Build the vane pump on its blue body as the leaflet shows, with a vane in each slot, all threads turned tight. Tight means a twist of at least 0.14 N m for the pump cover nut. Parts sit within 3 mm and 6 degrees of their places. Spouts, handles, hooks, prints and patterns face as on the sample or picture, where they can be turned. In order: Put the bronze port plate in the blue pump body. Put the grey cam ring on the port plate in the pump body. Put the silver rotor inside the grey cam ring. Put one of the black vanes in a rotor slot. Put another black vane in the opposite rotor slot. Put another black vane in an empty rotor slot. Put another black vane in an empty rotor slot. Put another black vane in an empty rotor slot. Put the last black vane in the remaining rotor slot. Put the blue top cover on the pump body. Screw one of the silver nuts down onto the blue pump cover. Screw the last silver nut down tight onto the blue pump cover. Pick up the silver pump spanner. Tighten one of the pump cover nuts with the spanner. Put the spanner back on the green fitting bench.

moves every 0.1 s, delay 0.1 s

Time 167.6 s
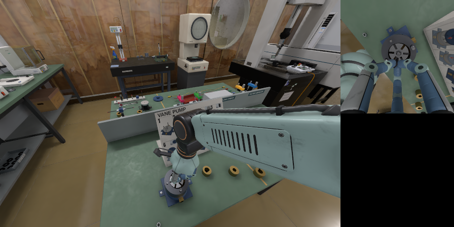C538 R511614298495600494566508575002t500488646i508505645m494504645e556512236

hold
hold
R501503498
R502506496500499499500
R502508495t500513493i495490495m502491497
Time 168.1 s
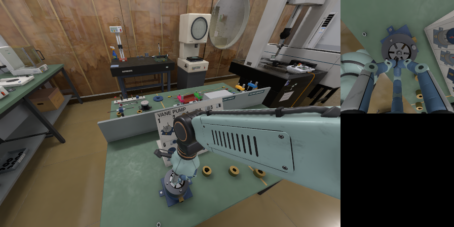C538 R511616297496600494565508575002t500488646i508504645m494504645e556512236

R502509496
R501507498
R500505499
hold
hold
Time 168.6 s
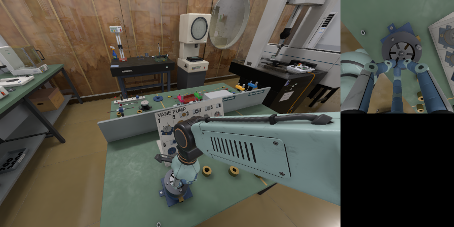C538 R512619296496600494565507576002t500488646i508504645m494504645e556512237

hold
R500502500
R500505500
R500506500
R500505500
R500503500
